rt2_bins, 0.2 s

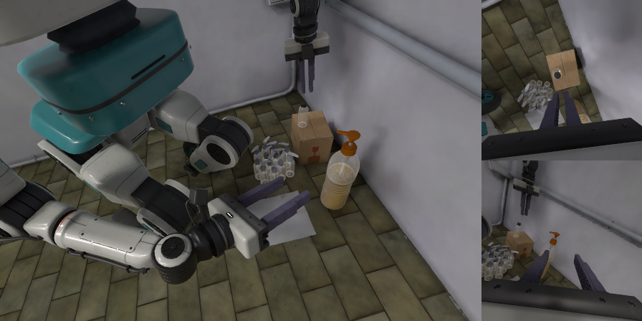R 403 18 413, 37 90 -24, 91 -29 29, 64. L 273 454 363, 11 0 -99, 87 49 9, 13. Camera 500 -226 833, -43 49 -76, 84 52 -15

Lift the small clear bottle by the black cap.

0 128 128 128 128 128 128 128 131 131 125 131 128 120 228
